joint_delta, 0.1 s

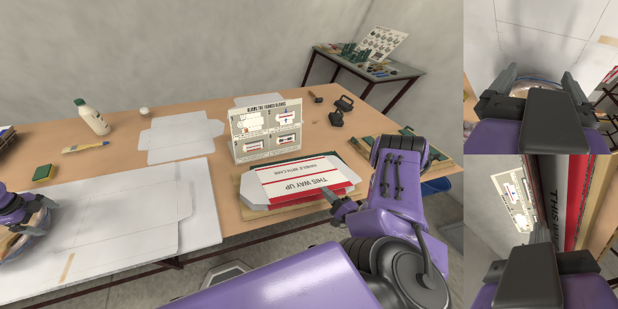R joints 101 51 -32 110 -113 137 40, 313 -508 914, 99 7 -16, -16 1 -99, 2. L joints 97 66 56 56 -48 -82 -82, 515 600 931, 0 0 -100, -100 4 0, 94. Torso joints 831. Base. Head -17 50. Camera 125 -23 1543, 62 -19 -77, -29 -96 0

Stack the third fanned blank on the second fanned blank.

R450499540460539478532498 L501501500501500499501500 B500500500
